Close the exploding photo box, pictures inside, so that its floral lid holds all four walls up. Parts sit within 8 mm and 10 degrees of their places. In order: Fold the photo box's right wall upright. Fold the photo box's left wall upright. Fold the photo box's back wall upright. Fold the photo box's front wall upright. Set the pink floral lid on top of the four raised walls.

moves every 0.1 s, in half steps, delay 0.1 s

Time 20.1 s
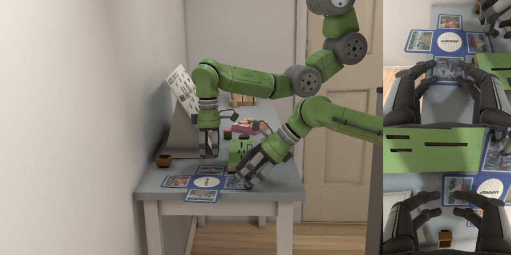C516 R507601537499600490489490401020t518482630i518518631m482519631r482481631e582549559 L529602502430570513518500598042t518529647i518471647m482473646r482528646e644570466

L504516500r500503502
L502516499499500498500m500496501
L502518499r500504501
Lr500505501
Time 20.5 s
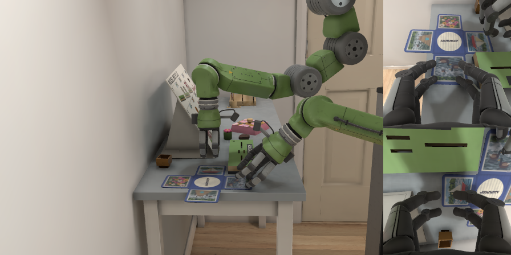C516 R508600537499600490489490401020t518482630i518518631m482519631r482481631e582549559 L529602502430570513518500598042t518529647i518471647m482472646r482527647e644570466

hold
Lr500506501
R500504500500502500500 Lm500496501
R507528501500508500500 Lr500507502
R515550499500512500500
R513546499 Lm500495502r500507502
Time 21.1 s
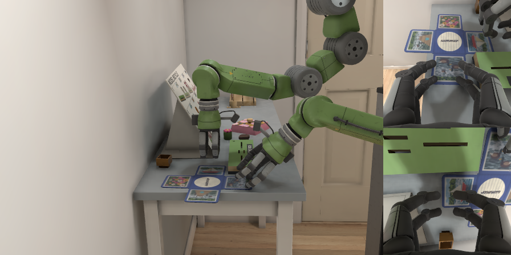C516 R508603537499600490486490401020t518482630i518518631m482519631r482481631e583550559 L529602502430570513518500598042t518529647i518471647m482472646r482527646e644570466

R504528500 Lr500508502
R498516501
R499508498
R499508494r500500501 Lm500494502r500509502
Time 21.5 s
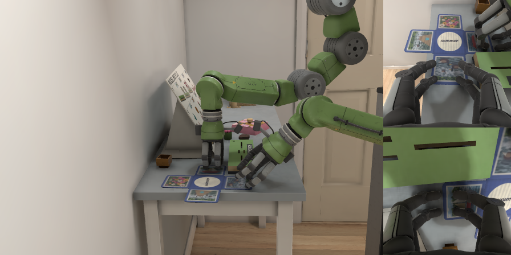C516 R510610537498600491483491402020t518482630i518518631m482519631r482482630e585553560 L529602502430570512518500598042t518529647i518471647m482472646r482527646e644570466

R499506487
R498506486t500499501 Lr500510502
R499506487t500499502 Lm500493502
Rr500501501
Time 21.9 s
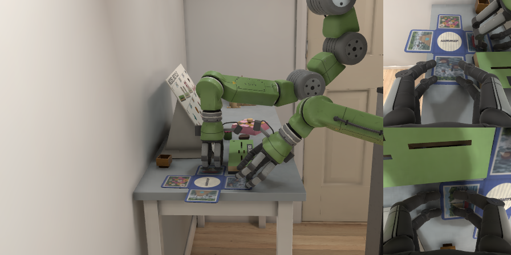C516 R509610536498600491483491402021t518481630i518518631m482519631r482481630e585553559 L529602502430570512518500598042t518529647i518471647m482472646r482527646e644570466

Rt500501501i500499500m500499500 Lr500511502
Rt500504499i500496498m500496498r500505498
Rt500506498i500493497m500493497r500508497 Lr500512502
Rt500507497i500492496m500492496r500509496 Lm500493501
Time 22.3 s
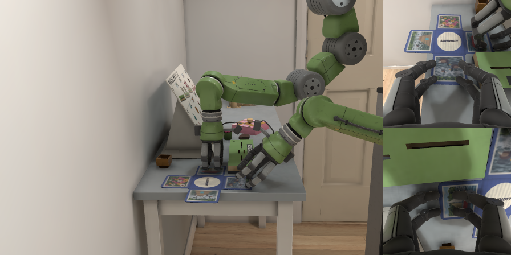C516 R509609536498600491483491402020t518480630i518516630m482517630r482480630e584553559 L530602503430570512518501598042t518529647i518471647m482471647r482527646e644570466

R499502498i500495498
R500496500t500503500i500498500m500498500r500503499 Lm500496501r500509502
R500492500i500501502m500501502r500501501 L504518498m500497501
R500490500t500501501r500500501 Lm500498501r500507502
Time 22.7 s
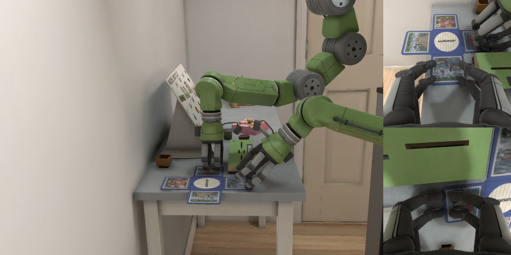C516 R509610535499600491483491402009t518485629i518510627m482511627r482487628e584553559 L529602502430570513518500598042t518529647i518471647m482468647r482531647e644570466

R499486498 Lr500506502
R499486498i500500501m500500501r500500501 Lm500499501
R499492498t500496501i500507502m500506502r500495502
Lr500505502
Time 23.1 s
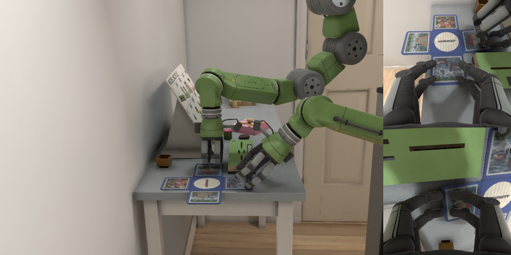C516 R509607535499600490483490402010t518485630i518511629m482512629r482487629e584552559 L529602502430570513518500598042t518529647i518471647m482469647r482531647e644570466

Rt500496501 Lm500500501r500504501
Rt500499500
L500500500500500500500m500501500
Rm500501500 Lr500503501
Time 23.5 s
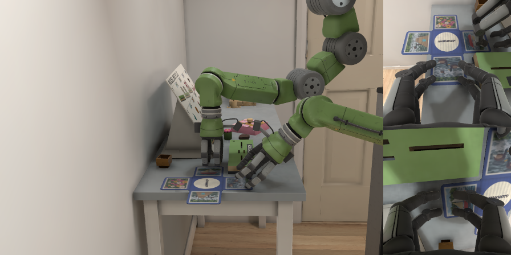C516 R509607535499600491483490402021t518481631i518518631m482517631r482482630e584552559 L529602502430570513518500598042t518529647i518471647m482469647r482532647e644570466

Lm500502499r500501500
Lr500498500
hold
Lr500497499
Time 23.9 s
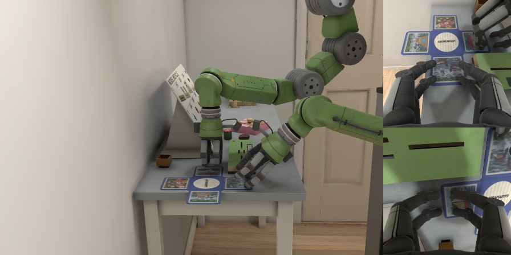C516 R509607535499600491483491402020t518482630i518518631m482518631r482482630e584552559 L529602503430570513518500598042t518529647i518471647m482471647r482533648e644570466

R502498499 Lr500496499
R504496498 Lr500495499
Lr500496499
Lr500496499
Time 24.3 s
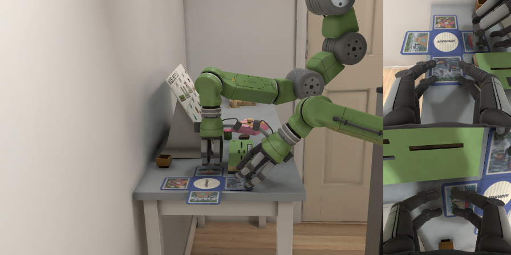C516 R509606535499600491483491402020t518482630i518518631m482518631r482482630e584552559 L529602503430570513518500598042t518529647i518471647m482471647r482531647e644570466

hold
Lr500499500
Lr500501500
R503492496
R501480493
R499470489498500501500
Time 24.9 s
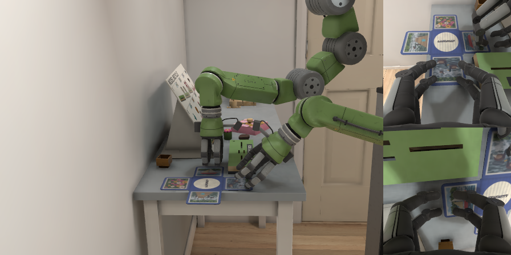C516 R509606535499600491483490402020t518482630i518518631m482518631r482482631e584552559 L529602502430570513518500598042t518529647i518471647m482471646r482528646e644570466

R499468485496500502500
R499466483
R499466478498500501500
R496468473496500500500
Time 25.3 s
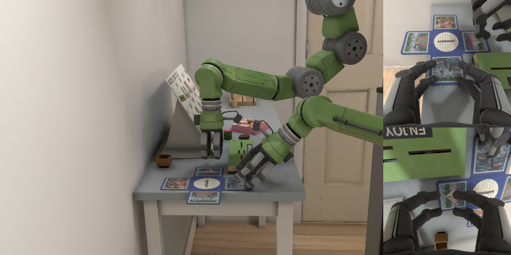C516 R509599532498599489483489402020t518482630i518518631m482518631r482482631e583550558 L529602502430570513518500598042t518529647i518471647m482471646r482529646e644570466

R496470469496500500500
R496472464496500500500
R496478462496500502500
R495484461496500502500 Lm500500501
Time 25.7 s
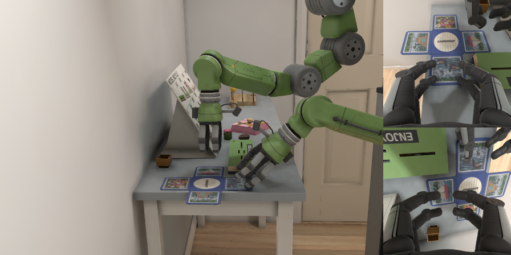C516 R508593525498599486483486402020t518482630i518518631m482518631r482482631e580548556 L529602502430570513518500598042t518529647i518471647m482471646r482529646e644570466

R494488459496500500500
R496500458496500500500
R495510461495500503500
R494516463495500503500
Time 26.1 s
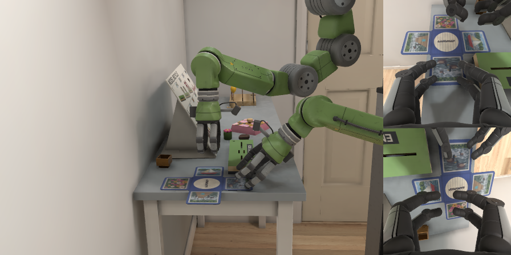C516 R506591516497599484483484403020t518482630i518518631m482518631r482482631e577547553 L529602502430570513518500598042t518529647i518471647m482471647r482529646e644570466

R495518465496500500500
R495520465496500500500
R494522463496500502500
R494530468 Lm500500499
